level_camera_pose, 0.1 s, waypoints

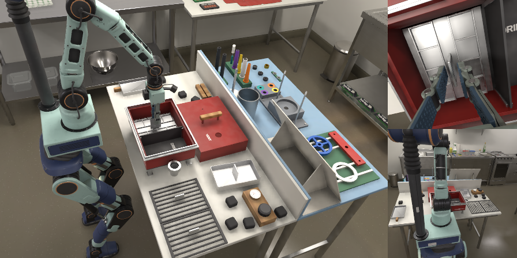R -112 1021 1097, 0 100 0, 37 0 -93, 22. Base. Camera 1940, 4 70 71, 100 -6 0
R472755524500600500537500407022 B500500500

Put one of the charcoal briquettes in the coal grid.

R474743527499600500536500407021
